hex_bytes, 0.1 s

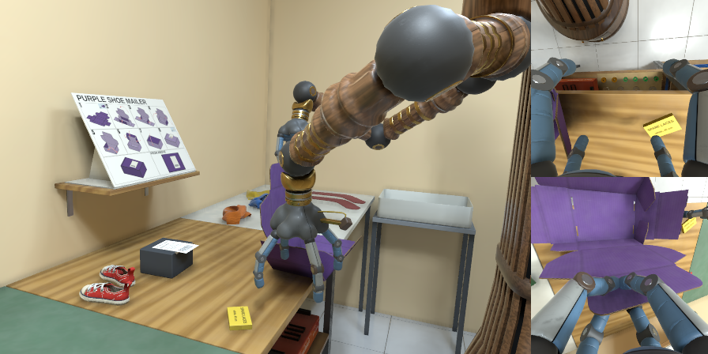R 88 185 1318, -16 94 -30, -93 -25 -28, 4, tips 0 -12 177, 10 -1 178, 0 11 178, -10 1 178. L 95 366 889, 7 99 14, 32 11 -94, 179, tips 0 99 178, 100 0 179, 0 -99 179, -99 0 179. Base. Camera 471, 1 16 99, 100 -3 0

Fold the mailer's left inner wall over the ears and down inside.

800800800800800800FFF80080080080180D8007F17F67F7800800800800800800800800800167800800800800800800800800800800800800800800800
